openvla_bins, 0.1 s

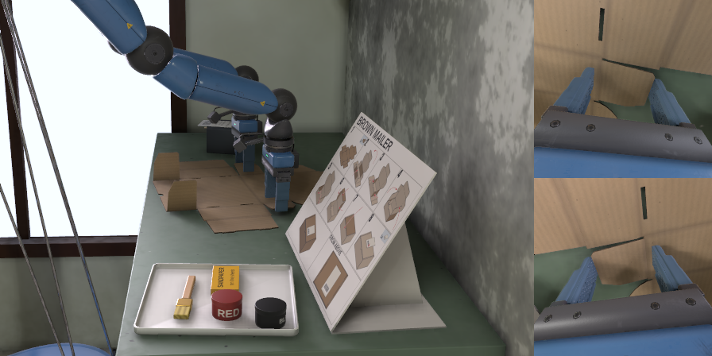R 21 49 1740, -4 94 35, -27 -34 90, 76. L -60 -39 2012, 0 97 25, -27 -24 93, 76. Base. Camera 593, 2 -95 -30

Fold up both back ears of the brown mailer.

128 121 129 129 128 129 203 129 122 124 127 127 128 203 128 128 128
